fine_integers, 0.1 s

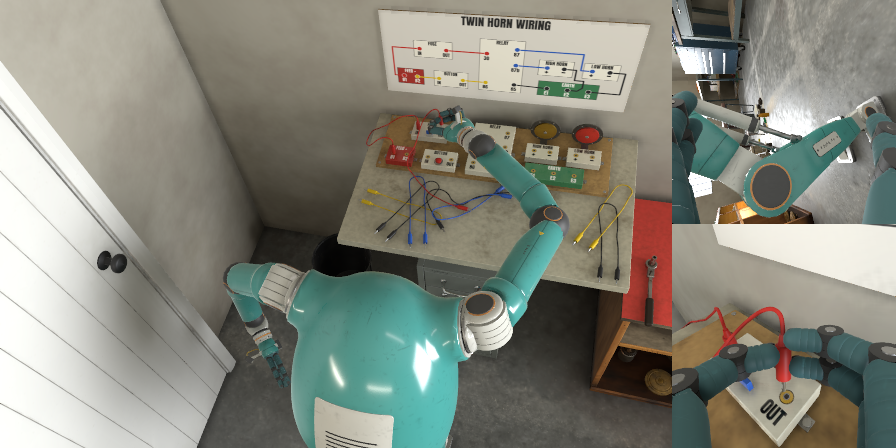R 780 9 940, 69 65 -32, 68 -73 -1, 4, tips 0 -12 130, 12 8 131, -12 10 131. L 24 370 455, -68 -63 -38, 24 29 -93, 126, tips 0 75 145, 12 -74 147, -12 -74 147. Base. Camera -509 -291 2340, 50 29 -82, 29 -94 -16
78020,877,94026,-20952,-8178,-14992,385,0,-1178,12950,1151,799,13053,-1151,1036,13087,2355,36977,45505,-8632,-21061,13890,12610,0,7514,14544,1152,-7406,14655,-1151,-7405,14655,0,0,0

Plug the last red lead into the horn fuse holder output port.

78009,892,93859,-20921,-8288,-15018,0,0,-528,12551,1152,251,12738,-1151,382,12760,2365,37000,45496,-8632,-21060,13890,12610,0,7515,14544,1152,-7406,14654,-1151,-7406,14654,-6,-4,0
